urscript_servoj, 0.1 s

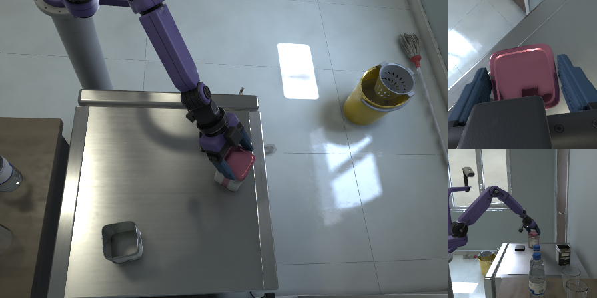R joints -37 -4 44 89 -129 -14 118, 512 477 976, 34 53 -78, 83 -55 -1, 81. Camera 813 323 1726, -40 14 -91, 5 99 14
servoj([-0.6376, -0.0691, 0.7730, 1.5583, -2.2571, -0.2358, 2.0547])
rq_move(36)

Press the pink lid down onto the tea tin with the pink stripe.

servoj([-0.6182, -0.0944, 0.7876, 1.5594, -2.2087, -0.2226, 2.0098])
rq_move(63)
